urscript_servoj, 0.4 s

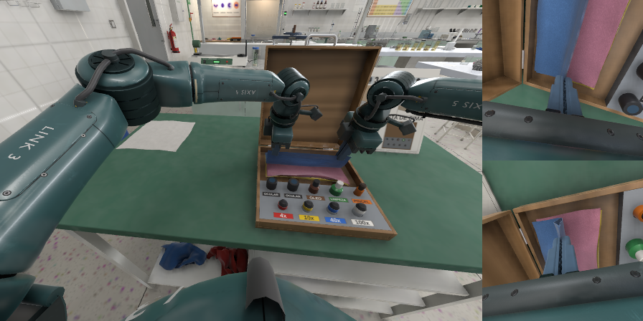R joints 116 48 -115 96 -82 74 -46, 529 -259 877, 22 1 -98, -98 -1 -22, 2. L joints 107 -1 -104 69 -80 78 157, 532 -59 877, 22 0 -97, -97 1 -22, 2. Torso joints 244. Base. Head 6 40. Camera 114 9 1182, 76 7 -64, 10 -100 0
servoj([2.0251, 0.8425, -2.0097, 1.6704, -1.4316, 1.2944, -0.8057]) # right
rq_move(251) # right
servoj([1.8762, -0.0152, -1.8238, 1.1983, -1.4041, 1.3687, 2.7425]) # left
rq_move(251) # left
set_torso([0.244])
set_base([0.000, 0.000, 0.0000])
set_head([0.0983, 0.6997])

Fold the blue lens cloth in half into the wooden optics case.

servoj([2.0196, 0.8565, -2.0168, 1.7012, -1.4420, 1.2933, -0.7913]) # right
rq_move(255) # right
servoj([1.8705, -0.0083, -1.8308, 1.2318, -1.4075, 1.3655, 2.7664]) # left
rq_move(255) # left
